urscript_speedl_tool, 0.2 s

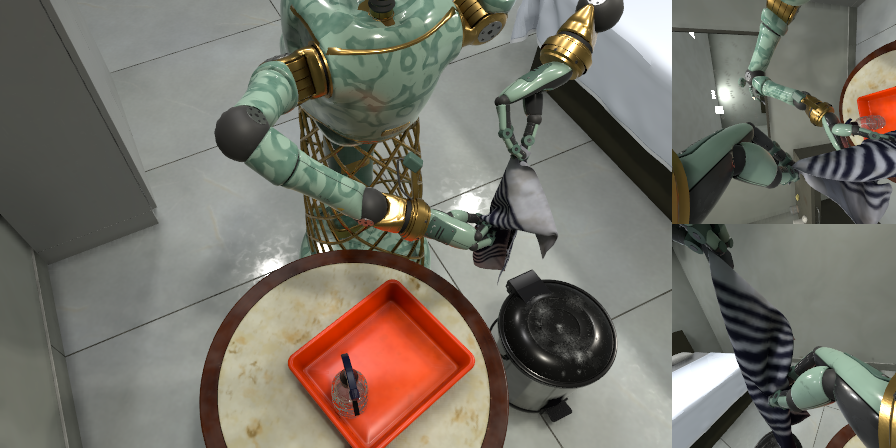R 212 745 492, 73 47 49, 57 -4 -82, 0, tips 12 32 106, 18 40 105, 5 41 106. L 222 580 498, 0 70 -72, 98 13 13, 0, tips 12 -33 105, 17 -42 105, 4 -39 106. Camera 1607, -3 83 55, 100 4 0

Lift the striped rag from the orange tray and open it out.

speedl(in_tool([0.000, 0.000, 0.000, 0.00, 0.00, 0.00]), a=5) # right
rq_move(255) # right
set_thumb([0.000, 0.000, 0.000]) # right
set_index([0.000, 0.000, 0.000]) # right
set_middle([0.000, 0.000, 0.000]) # right
speedl(in_tool([0.000, 0.000, 0.000, 0.00, 0.00, 0.00]), a=5) # left
rq_move(255) # left
set_thumb([0.000, 0.000, 0.000]) # left
set_index([0.000, 0.000, 0.000]) # left
set_middle([0.000, 0.000, 0.000]) # left
